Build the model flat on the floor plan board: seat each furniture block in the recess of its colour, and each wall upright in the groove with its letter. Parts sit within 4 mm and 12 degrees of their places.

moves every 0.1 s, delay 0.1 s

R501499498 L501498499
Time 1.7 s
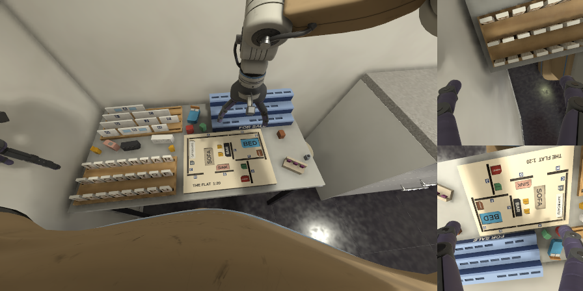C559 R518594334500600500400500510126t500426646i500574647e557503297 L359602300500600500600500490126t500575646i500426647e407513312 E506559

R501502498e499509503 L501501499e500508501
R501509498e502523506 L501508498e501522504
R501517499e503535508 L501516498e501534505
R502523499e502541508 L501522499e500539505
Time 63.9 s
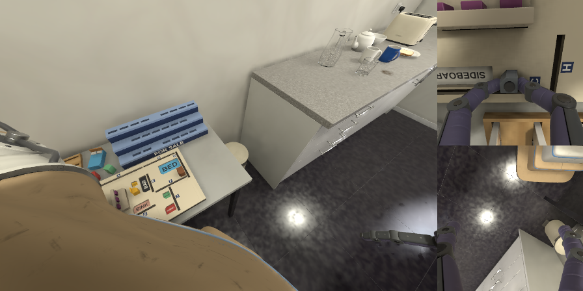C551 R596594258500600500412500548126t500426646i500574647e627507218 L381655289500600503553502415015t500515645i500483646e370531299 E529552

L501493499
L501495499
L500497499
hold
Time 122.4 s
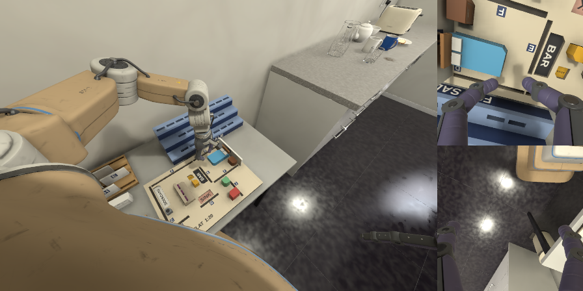C552 R596594257500600500412500548126t500426646i500574647e626507217 L477639350501600504449504414031t500524645i500477646e425546341 E529552

L438499479499482500500
L436499479498482500500
L435499480498482500500
L436499480499482501500
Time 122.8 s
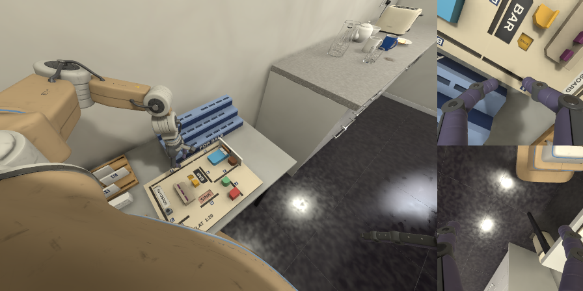C552 R596594257500600500412500548126t500426646i500574647e626507217 L454639343501600503471503404031t500524645i500477646e406546335 E529552

L437499480499482501500
L436499479499481500500
L436499479499481500500
L438499480499482500500
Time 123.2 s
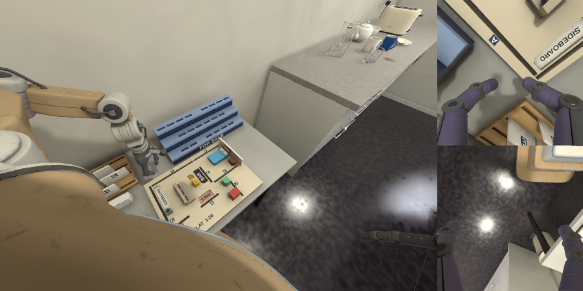C551 R596594258500600500412500548126t500426646i500574647e627507217 L426639334500600502498502400031t500524645i500477646e383542318 E529552

L437499480500482500500
L436498480500482500500e475484450
L437498480499482500500e482488453
L438499480499482500500
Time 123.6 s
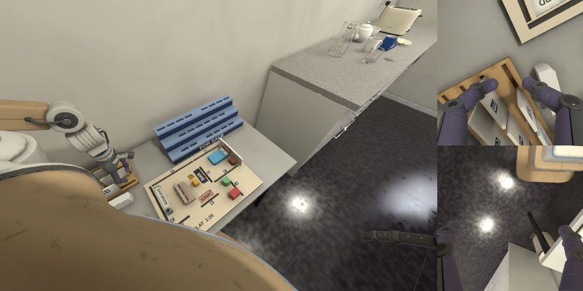C551 R596594258500600500412500548126t500426646i500574647e627507217 L399639326500600501525501403031t500524645i500476646e369534296 E529552

L437499479500482500500
L440499479500483500500
L447499482500484500500
L455500485500487501500
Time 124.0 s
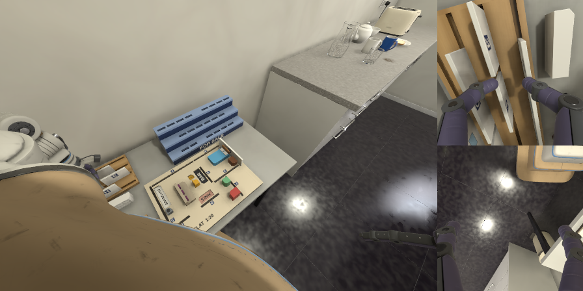C551 R596594258500600500412500548126t500426646i500574647e627507218 L370640317501600500552500415031t500524645i500477646e366530279 E529552

L469502490500491501500
L482503494500495500500
L491502496
L498500498500499501500
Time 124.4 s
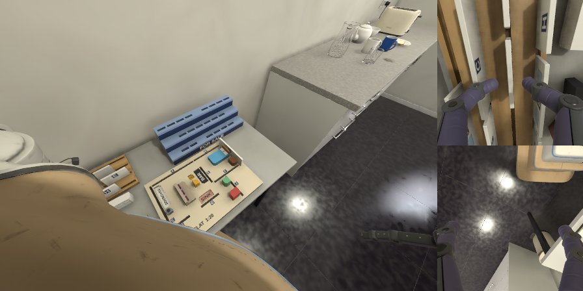C551 R597594258500600500412500548126t500426646i500574647e627507218 L358641314501600500562499421031t500524645i500476646e365530278 E529552

hold
L501498499
L501499499t500496500i500504500
L502504499
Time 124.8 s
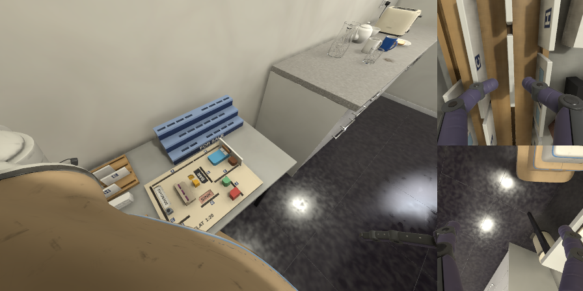C551 R597594258500600500412500548126t500426646i500574647e627507218 L358641314500600500563500422031t500524645i500476646e365530278 E529552

L503509499501500500500i500504500
L502513499t500496500i500504500
L501515499i500504500
L501511499t500496500i500504500
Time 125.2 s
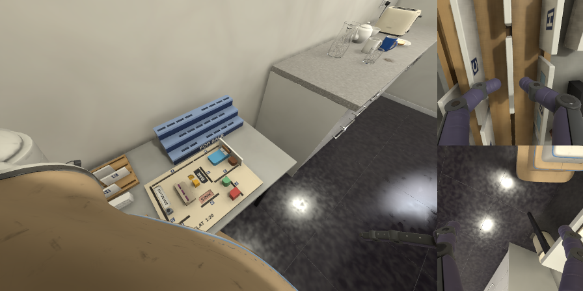C551 R597594258500600500412500548126t500426646i500574647e627507218 L358646314500600500563500422021t500519645i500481646e366533280 E529552

L501507499t500496500i500504500
Li500504500
Lt500496500i500504500
Li500504500
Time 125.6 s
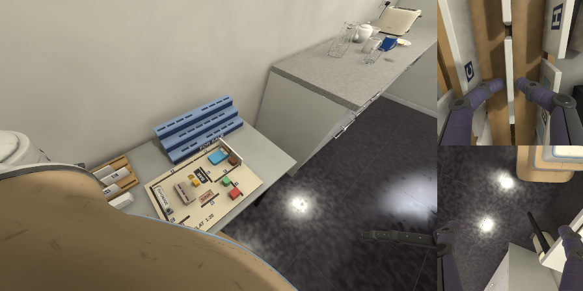C551 R597594258500600500412500548126t500426646i500574647e627507218 L358649314500600500563500422013t500515645i500485646e366534281 E529552

Lt500496500i500504500
Lt500496500i500504500
Li500505500
Lt500496499i500508497
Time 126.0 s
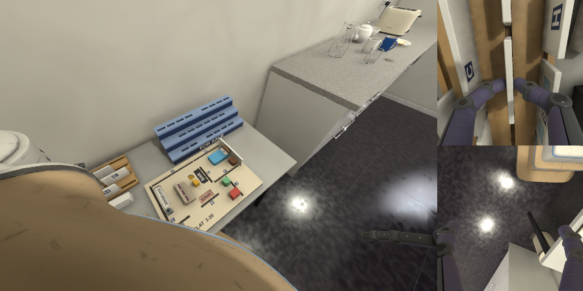C551 R597594258500600500412500548126t500426646i500574647e627507218 L358649314500600500563500422006t500511646i500489647e366534281 E529552

Lt500486493i500523488
Lt500477486i500535477
Lt500474484i500537474
Lt500474484i500537474
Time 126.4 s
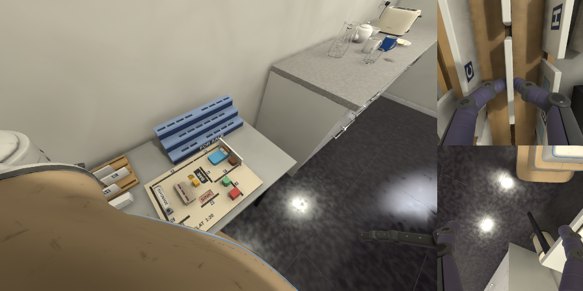C551 R597594258500600500412500548126t500426646i500574647e627507218 L358649314500600500563500422002t500510645i500491646e366534281 E529552

Lt500475485
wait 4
L502499499
L503499499
hold
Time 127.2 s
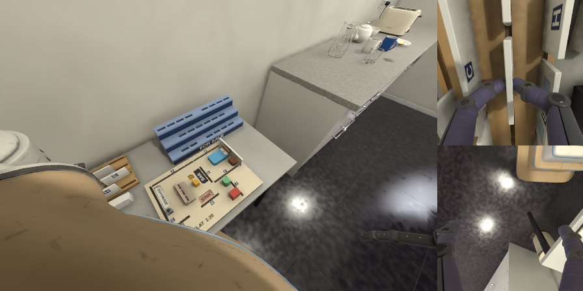C551 R597594258500600500412500548126t500426646i500574647e627507218 L359649314500600500563500422001t500509645i500491646e366534282 E529552

hold
L500491499
L500482499
L501469498
